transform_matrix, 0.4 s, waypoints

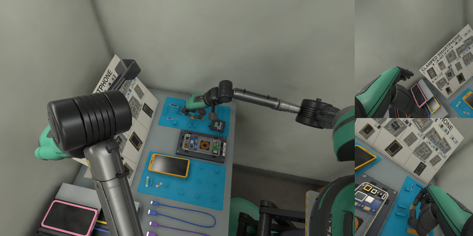R 489 -345 892, 1 0 -100, 100 3 1, 3, tips 18 34 106, 18 58 108, 6 44 64, -10 42 57, -22 42 52. L 603 40 1253, 0 0 -100, -100 0 0, 96, tips 15 12 123, 21 -106 124, 4 -106 125, -13 -107 122, -28 -104 102. Base. Camera 377 127 1617, 20 -51 -84, -94 -35 -1
right matrix: -0.032 0.999 0.007 0.489 0.999 0.032 -0.003 -0.345 -0.003 0.007 -1.000 0.892; gripper: 0.003; thumb: 0.018 0.034 0.106; index: 0.018 0.058 0.108; middle: 0.006 0.044 0.064; ring: -0.010 0.042 0.057; little: -0.022 0.042 0.052
left matrix: 0.000 -1.000 -0.004 0.603 -1.000 0.000 0.000 0.040 0.000 0.004 -1.000 1.253; gripper: 0.096; thumb: 0.015 0.012 0.123; index: 0.021 -0.106 0.124; middle: 0.004 -0.106 0.125; ring: -0.013 -0.107 0.122; little: -0.028 -0.104 0.102
base: 0.000 0.000 0.000

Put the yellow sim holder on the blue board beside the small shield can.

right matrix: -0.482 0.876 0.002 0.482 0.876 0.482 0.003 -0.321 0.001 0.003 -1.000 0.891; gripper: 0.000; thumb: 0.018 0.038 0.104; index: 0.019 0.055 0.107; middle: 0.007 0.044 0.064; little: -0.021 0.041 0.052
